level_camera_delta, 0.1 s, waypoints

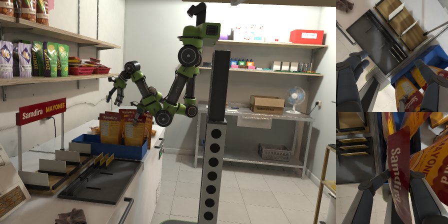R -204 394 1775, -37 93 5, 11 -1 99, 0, tips 0 -7 147, 12 4 146, -12 7 148. L -314 225 1554, -29 93 -24, -62 1 78, 102, tips 0 61 145, 12 -59 147, -12 -59 147. Base. Camera 1477, 1 17 99, 100 -6 0

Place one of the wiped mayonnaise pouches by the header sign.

R499439500499501501500t500523487i500483492m500482490 L500500500500500500501t500501500i500499500m500500500 B500500500
